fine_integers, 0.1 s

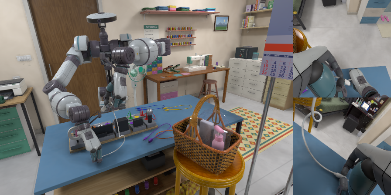R 915 -65 0, -1 1 -100, 93 36 -1, 0, tips 24 44 133, 27 69 135, 9 55 81. L 883 17 274, -20 -59 -78, -79 -38 48, 0, tips 24 -49 133, 27 -70 135, 9 -55 82. Base. Camera 1617 83 576, -92 16 -35, 19 98 -4
91521,-6468,50,-17730,-25796,-10,0,2395,4387,13260,2732,6915,13487,875,5472,8082,88260,1678,27352,21731,-11871,1536,0,2416,-4866,13325,2718,-6971,13536,885,-5513,8230,0,0,0

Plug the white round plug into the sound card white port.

91416,-6666,3550,-17742,-25808,-9,20,2590,4973,13053,2836,6406,13264,875,5572,7982,88272,1680,27390,21731,-11872,1539,52,2505,-5260,13168,2752,-6663,13371,886,-5505,8168,0,9,-3
